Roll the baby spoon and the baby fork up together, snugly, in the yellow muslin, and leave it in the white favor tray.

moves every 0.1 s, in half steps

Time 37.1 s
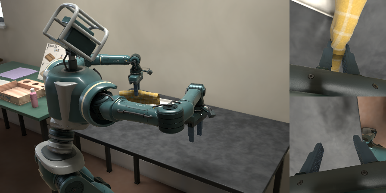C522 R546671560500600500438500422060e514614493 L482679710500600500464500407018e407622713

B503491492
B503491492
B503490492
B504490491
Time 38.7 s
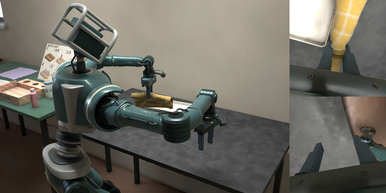C522 R554671543500600500433500426060e517614478 L501678697500600500458500409018e426622705

B501497497
B501495496
B502494495
B503492494
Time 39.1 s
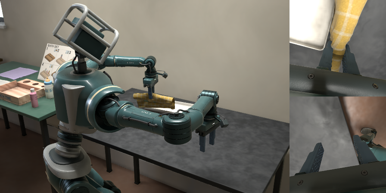C522 R555671540500600500432500427060e517614476 L504678694500600500457500410018e428622704

B503492493
B503491492
B503490491
B503490491
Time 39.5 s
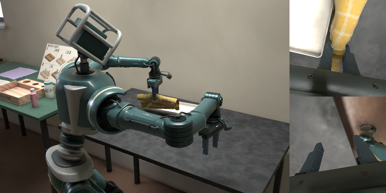C522 R557671534500600500430500429060e518614471 L510678689500600500454500411018e434622701

B503490491
B503490491
B504490492
B503491492
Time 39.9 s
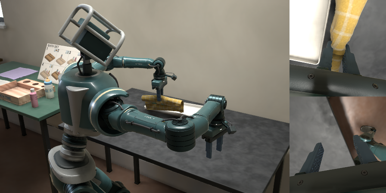C522 R559671528500600500428500430060e519614465 L516678684500600500452500412018e441622697

B503492493
B502493494
B502494495
B502495496
